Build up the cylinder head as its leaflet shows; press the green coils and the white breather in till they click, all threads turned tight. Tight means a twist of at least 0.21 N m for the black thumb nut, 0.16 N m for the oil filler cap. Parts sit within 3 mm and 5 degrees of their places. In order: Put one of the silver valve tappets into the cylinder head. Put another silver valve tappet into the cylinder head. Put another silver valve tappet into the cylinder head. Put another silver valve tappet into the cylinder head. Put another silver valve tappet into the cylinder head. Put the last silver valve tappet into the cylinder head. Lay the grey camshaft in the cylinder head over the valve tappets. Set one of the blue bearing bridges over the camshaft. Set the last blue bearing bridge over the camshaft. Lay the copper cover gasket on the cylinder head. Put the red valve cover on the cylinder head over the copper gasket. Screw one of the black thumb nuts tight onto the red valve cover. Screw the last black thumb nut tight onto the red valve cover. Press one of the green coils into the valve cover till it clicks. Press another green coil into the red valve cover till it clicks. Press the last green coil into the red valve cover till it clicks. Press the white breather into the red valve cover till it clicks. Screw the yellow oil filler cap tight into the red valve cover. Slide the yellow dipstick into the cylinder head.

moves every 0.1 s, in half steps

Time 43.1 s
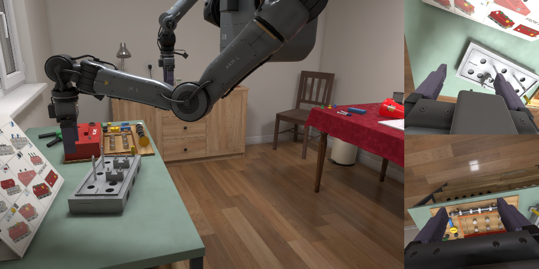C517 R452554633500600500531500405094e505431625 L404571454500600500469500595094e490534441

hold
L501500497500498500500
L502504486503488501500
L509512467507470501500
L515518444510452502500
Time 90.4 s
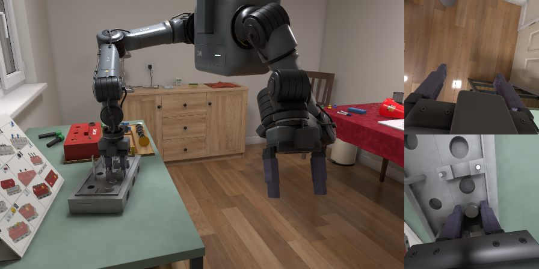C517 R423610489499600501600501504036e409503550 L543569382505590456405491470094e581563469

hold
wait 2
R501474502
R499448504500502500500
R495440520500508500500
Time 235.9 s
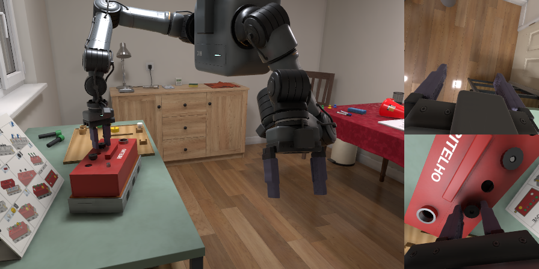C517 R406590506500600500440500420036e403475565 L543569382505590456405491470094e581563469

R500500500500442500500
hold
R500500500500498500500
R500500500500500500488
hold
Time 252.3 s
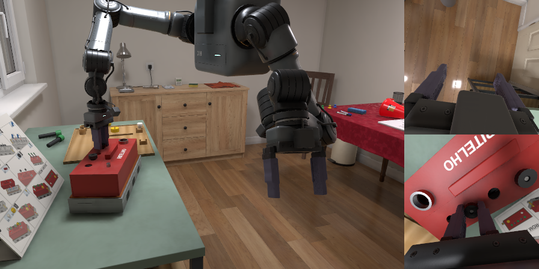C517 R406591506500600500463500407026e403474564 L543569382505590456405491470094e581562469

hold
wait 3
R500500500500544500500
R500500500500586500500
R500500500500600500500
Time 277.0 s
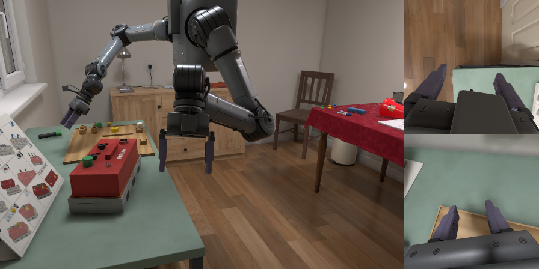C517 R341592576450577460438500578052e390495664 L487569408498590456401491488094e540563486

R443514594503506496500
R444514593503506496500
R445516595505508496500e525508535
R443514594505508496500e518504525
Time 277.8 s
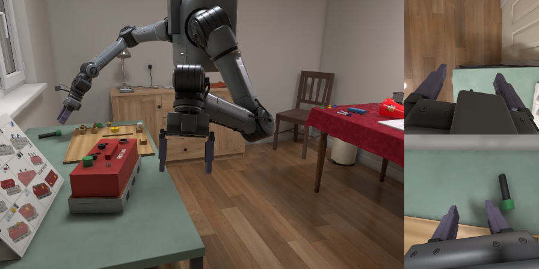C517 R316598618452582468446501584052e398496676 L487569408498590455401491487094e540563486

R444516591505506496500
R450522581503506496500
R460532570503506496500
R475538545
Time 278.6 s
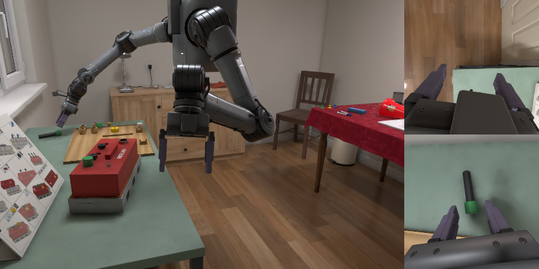C517 R305609636453584472449500586052e396503671 L487569408498590455401491488094e540563486

hold
R503518496
R502534495
R501540493
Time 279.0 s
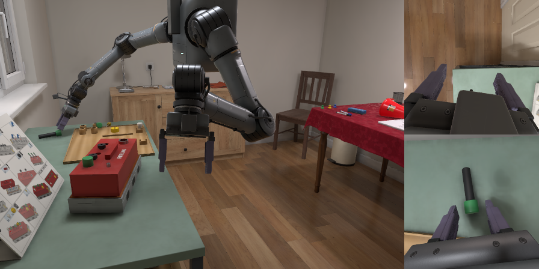C517 R305613636453584472449500586052e395505670 L487569408498590455401491487094e540563486

R500538496
R500536500
R500530500
R500516500
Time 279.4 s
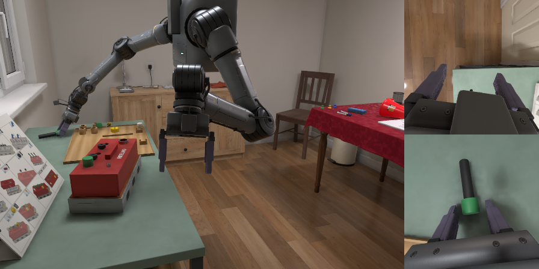C517 R305621635453584472449500586052e394511665 L487569408498589455401491487094e540563486

hold
hold
R500500500501500502460
R500500500501500502460
R502500499500500500460
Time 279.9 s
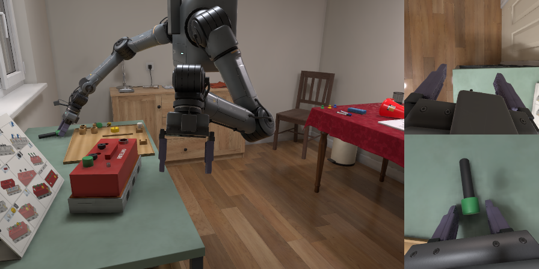C517 R305621635453584473449500586052e394511665 L487569408498590455401491487094e540563486

hold
R500500500500500500460
R500500500500500500468
hold
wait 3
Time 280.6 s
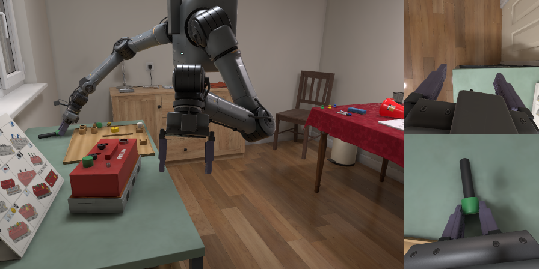C517 R306621635453584473449500586030e394511666 L487569408498590455401491487094e540563486

R501472497e498474510
R504442494501502497500
R514426482505510491500
R529426464508516483500
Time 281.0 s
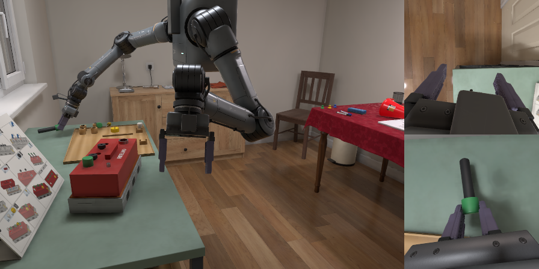C517 R307610633454586476452500588030e394503670 L487569408498590456401491488094e540563486

R545432441509522478500
R552442429510524475500
R558452422510524473500
R563462417510524473500
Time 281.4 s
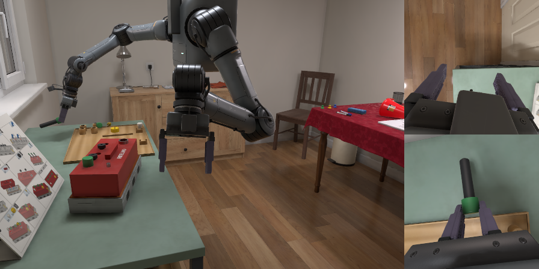C517 R318597619467594489468500595030e391493667 L487569408498590455401491487094e540563486

R565470414509524472500e466480437
R564472412507524472500e467478430
R566472411504526471500
R568474410502526472500
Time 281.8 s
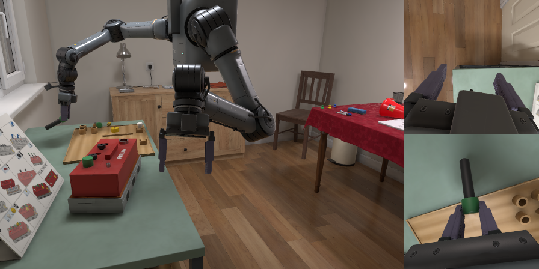C517 R333591600486599498487500599030e384489653 L487569408498589455401491487094e540562486

R568474410502526472500
R568474410502524471500
R567472408500524471500e483482426
R567472408498526472500e487470431
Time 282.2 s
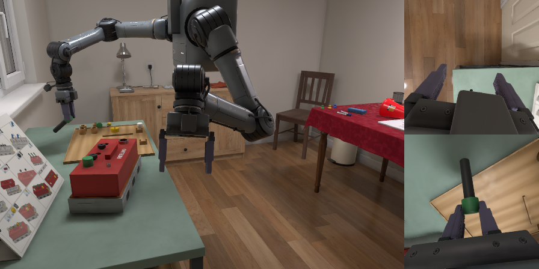C517 R348585580507600500506500600030e380488637 L487569408498589455401491487094e540562486

R565472409496524473500e491480440
R565472409495524471500e495486443
R565468407493524472500e497488451
R565470407492524473500e499502461
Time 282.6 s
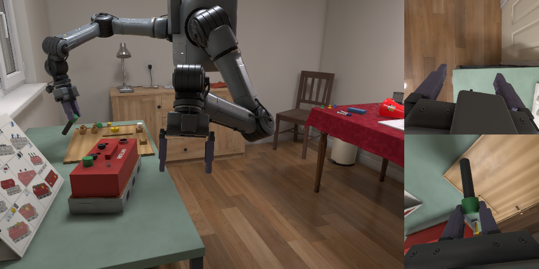C517 R363578560528596493525500597030e379484624 L487569408498589455401491487094e540562486

R565470409492524473500
R565470407490524474500
R562470406489526477500
R562470406489526477500
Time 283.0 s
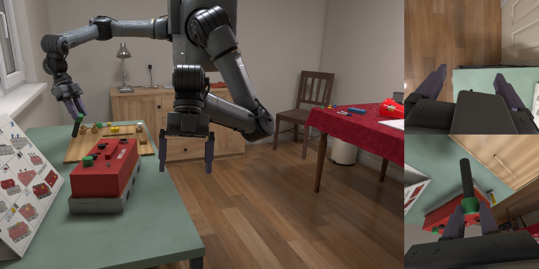C517 R377572539543588479543500590030e379488618 L487569408498589455401491487094e540563486

R564468406486524476500
R562468406484524476500
R559468406483524477500
R561466405481524478500
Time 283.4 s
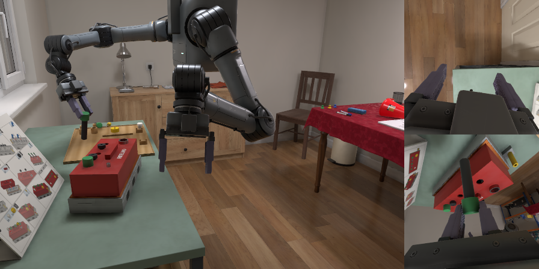C517 R391564518553576461559500581030e380498615 L487569408498590455401491487094e540563486

R559468406482526480500
R556472409482524480500e510548489
R548488424484518485500
R536506441489512492500
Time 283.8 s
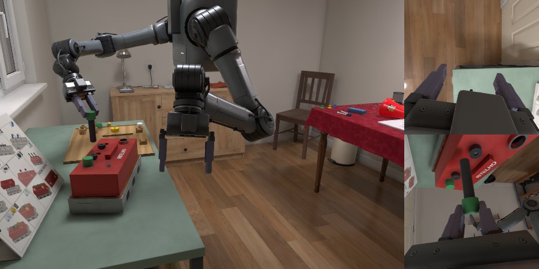C517 R404559499554562444572500570030e382508611 L487569408498589455401491487094e540562486

R519524466
R507532488
R502522499
R500508500
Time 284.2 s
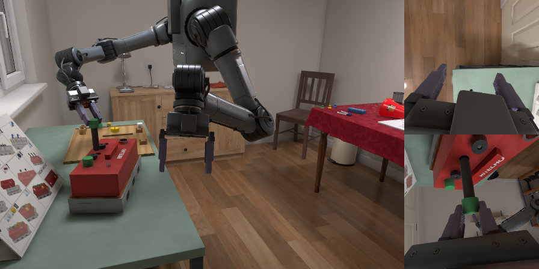C517 R406564494554560441574500568030e384513609 L487569408498590455401491487094e540562486

hold
hold
R505504496
R509508491501500502500
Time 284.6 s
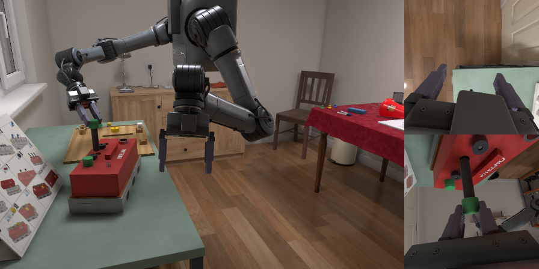C517 R407565494554560441574500568030e384513608 L487569408498590455401491487094e540562486

R509512491
R503516496
R500518500
R500516500
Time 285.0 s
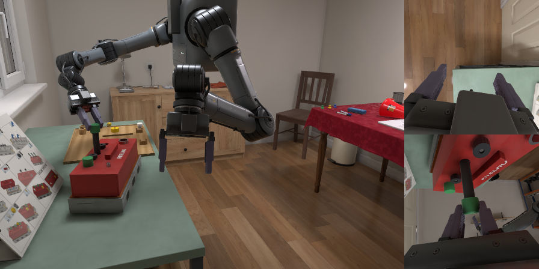C517 R408568492554561441574501568030e385514607 L487569408498590455401491487094e540562486

R500508500
hold
hold
hold
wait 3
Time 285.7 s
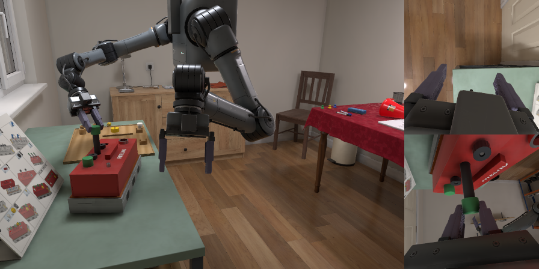C517 R408569492553561441574501568030e385515607 L487569408498590455401491487094e540562486

R498516501
R498532501
R500542500
R500544500
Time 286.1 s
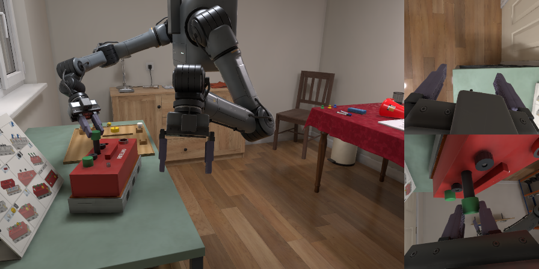C517 R408575493554561441574501568030e386517606 L487569408498590455401491487094e540562486

R500544500
R500542500
R500538500
R500532500
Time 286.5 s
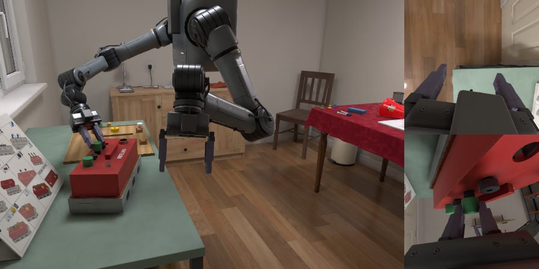C517 R408585492554561441574501568030e388521604 L487569408498590455401491487094e540562486

R500526500
R500522500
R497526504
R499532503
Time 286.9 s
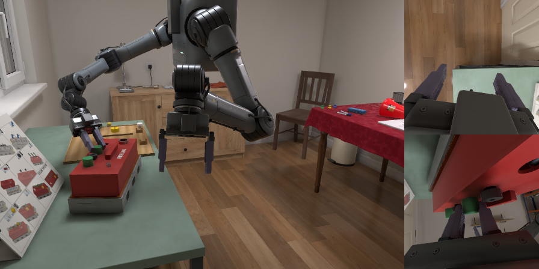C517 R408587492555559441573501568030e389523604 L487569408498590455401491488094e540562486

R498532501
R498532501
hold
hold
R498522501
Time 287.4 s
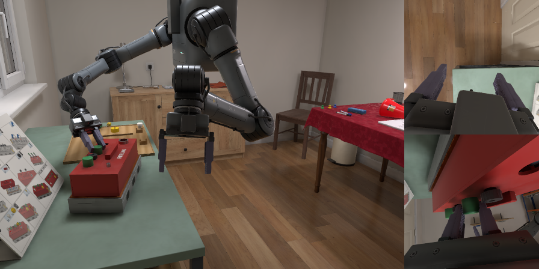C517 R408587492555559441573501569030e389523603 L487569408498590456401491487094e540562486

R498512501
R498502501
R498494501
R498492501
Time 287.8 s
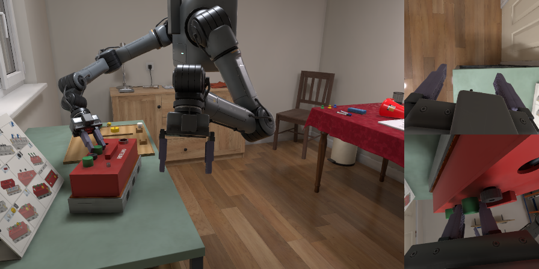C517 R408587492554560441573501568030e389523604 L487569407498589455401491487094e540563486

hold
hold
R498492501501500502512
hold
R498492501500500500500
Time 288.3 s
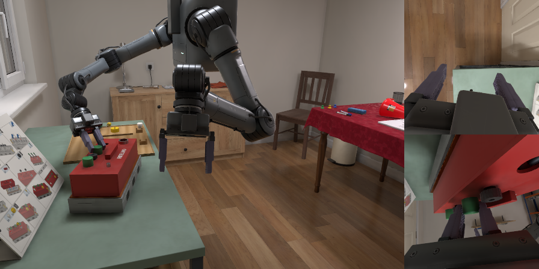C517 R408587492553561441574501568033e389523604 L487569408498589455401491488094e540562486

hold
hold
hold
hold
hold
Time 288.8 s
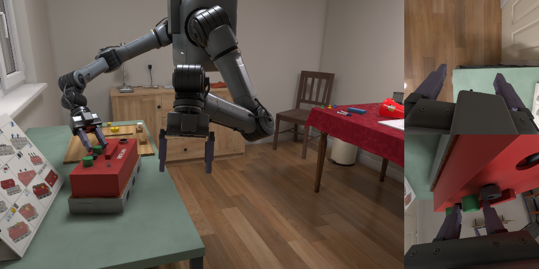C517 R408586492553561441574501568042e389522604 L487569408498590455401491487094e540562486

R500476500
R499452503e485476511
R494452512
R490462527
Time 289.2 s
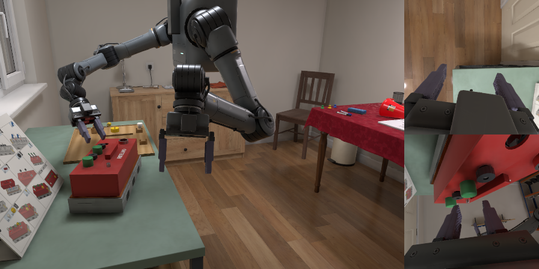C517 R407578494553561441574501568042e386519607 L487569408498590455401491487094e540563486

R483478552504500503500
R472496577508502507500
R465508594511502508500
R465514599511502510500
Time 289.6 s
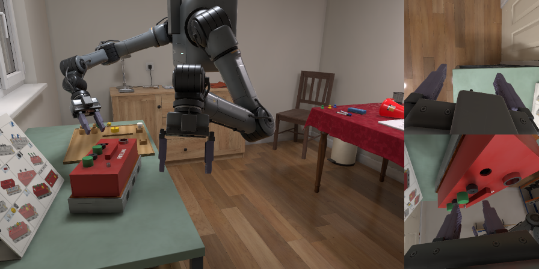C517 R400577512549567444575501566042e384516621 L487569408498590456401491488094e540563486

R464518601511502510500e496480575
R464518601511502510500e500478575
R462516602511502510500e504478573
R463518604513504509500e507478570
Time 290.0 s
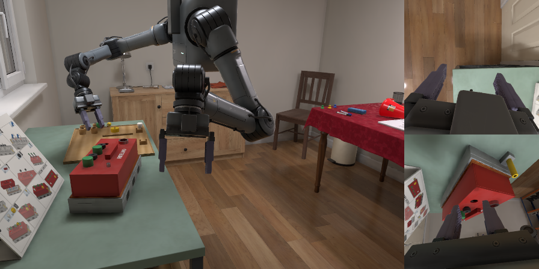C517 R392581535542576450576501565042e384511638 L487569408497590456401491488094e539563486

R465518603513504509500e510478568
R464516601512502507500e513476565
R464516601511502508500
R464516601511502510500
